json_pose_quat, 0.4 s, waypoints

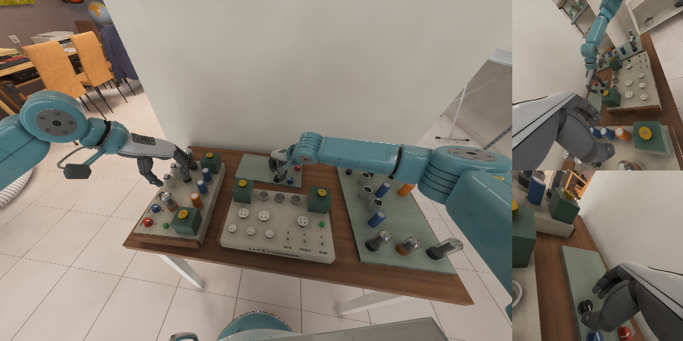R 587 -139 55, 0 0 -100, 94 35 0, 37, tips 15 21 124, 21 73 125, 4 73 126. L 460 175 215, 1 1 -100, -43 90 0, 45, tips 15 -17 124, 21 -77 125, 4 -77 125. Base. Head -6 47. Camera 145 -9 550, 68 -7 -73, -11 -99 0
{"right": {"position": [0.587, -0.139, 0.055], "rotation": [0.002, -0.571, -0.821, -0.001], "gripper": 0.037, "thumb": [0.015, 0.021, 0.124], "index": [0.021, 0.073, 0.125], "middle": [0.004, 0.073, 0.126]}, "left": {"position": [0.460, 0.175, 0.215], "rotation": [0.003, -0.221, 0.975, 0.002], "gripper": 0.045, "thumb": [0.015, -0.017, 0.124], "index": [0.021, -0.077, 0.125], "middle": [0.004, -0.077, 0.125]}, "base": [0.000, 0.000, 0.000], "head": [-0.108, 0.812]}

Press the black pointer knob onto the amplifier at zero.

{"right": {"position": [0.587, -0.139, 0.034], "gripper": 0.023, "thumb": [0.015, 0.028, 0.124], "index": [0.021, 0.067, 0.125], "middle": [0.004, 0.063, 0.126]}, "left": {"thumb": [0.016, -0.017, 0.124]}, "base": [0.000, 0.000, -0.001]}
